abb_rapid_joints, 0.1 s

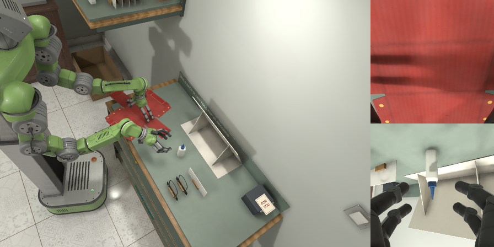R joints -10 -15 41 88 3 -70 -53, 643 -159 950, 84 -10 -54, 11 99 0, 65, tips 19 -41 146, 18 41 146, -18 40 146, -18 -41 146. L joints -6 -12 69 45 45 -127 -2, 510 156 836, 0 0 -100, -61 79 0, 126, tips 18 101 127, 18 -102 129, -18 -103 128, -18 102 129. Torso joints 703. Base. Camera 460 -813 2108, 21 55 -81, 98 -16 15
T_ROB_R: MoveAbsJ [-10.1,-14.8,41.4,88.1,3.0,-69.9,-53.1], vmax, fine, tool0;
T_ROB_R: g_MoveTo 65.3;
T_ROB_R: Set_thumb [18.6,-40.5,146.5];
T_ROB_R: Set_index [18.4,40.7,146.3];
T_ROB_R: Set_middle [-18.4,40.4,146.4];
T_ROB_R: Set_ring [-18.4,-41.1,146.1];
T_ROB_L: MoveAbsJ [-5.6,-12.4,69.3,44.5,44.8,-126.6,-1.9], vmax, fine, tool0;
T_ROB_L: g_MoveTo 126.1;
T_ROB_L: Set_thumb [18.5,101.2,127.2];
T_ROB_L: Set_index [18.4,-102.4,128.8];
T_ROB_L: Set_middle [-18.4,-102.9,128.5];
T_ROB_L: Set_ring [-18.4,101.5,129.1];
Set_torso [703.0];
Set_base [0.0,0.0,0.0];

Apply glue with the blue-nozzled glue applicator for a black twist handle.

T_ROB_R: MoveAbsJ [-9.8,-11.9,39.1,84.4,1.2,-66.5,-53.0], vmax, fine, tool0;
T_ROB_R: g_MoveTo 57.1;
T_ROB_R: Set_thumb [18.5,-35.5,146.5];
T_ROB_R: Set_index [18.4,34.7,146.3];
T_ROB_R: Set_middle [-18.4,35.4,146.4];
T_ROB_R: Set_ring [-18.4,-35.1,146.1];
T_ROB_L: MoveAbsJ [-5.6,-12.3,69.2,44.4,44.7,-126.5,-1.9], vmax, fine, tool0;
T_ROB_L: g_MoveTo 125.6;
T_ROB_L: Set_thumb [18.4,100.3,127.3];
T_ROB_L: Set_index [18.4,-102.3,128.9];
T_ROB_L: Set_middle [-18.4,-102.8,128.6];
T_ROB_L: Set_ring [-18.4,102.3,128.4];
Set_base [0.2,0.0,0.0];
